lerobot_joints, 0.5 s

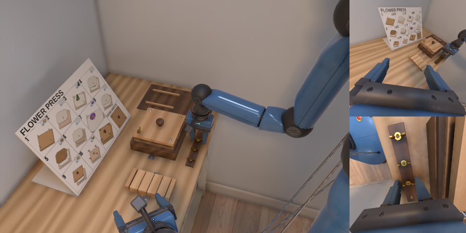R joints 10 2 92 0 -94 81, 444 -278 823, 0 0 -100, 100 -1 0, 39. L joints 26 -7 127 55 -91 125, 472 205 1073, 61 -61 -50, -71 -70 0, 94. Torso joints 759. Base. Camera 265 556 1757, 23 -68 -69, -95 -31 0
{"right_j1.pos": 9.7, "right_j2.pos": 2.0, "right_j3.pos": 92.0, "right_j4.pos": 0.0, "right_j5.pos": -93.9, "right_j6.pos": 80.7, "right_grip.pos": 41, "left_j1.pos": 26.4, "left_j2.pos": -7.1, "left_j3.pos": 127.1, "left_j4.pos": 55.2, "left_j5.pos": -90.9, "left_j6.pos": 125.0, "left_grip.pos": 100, "t1.pos": 758.7, "forward.pos": 0.0, "left.pos": 0.0, "turn_left.pos": 0.0}

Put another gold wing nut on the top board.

{"right_j1.pos": 9.7, "right_j2.pos": 1.6, "right_j3.pos": 94.9, "right_j4.pos": -0.1, "right_j5.pos": -96.1, "right_j6.pos": 79.3, "right_grip.pos": 27, "left_j1.pos": 26.5, "left_j2.pos": -7.1, "left_j3.pos": 127.2, "left_j4.pos": 55.3, "left_j5.pos": -91.0, "left_j6.pos": 124.9, "left_grip.pos": 100, "t1.pos": 758.7, "forward.pos": 0.0, "left.pos": -0.1, "turn_left.pos": 0.0}
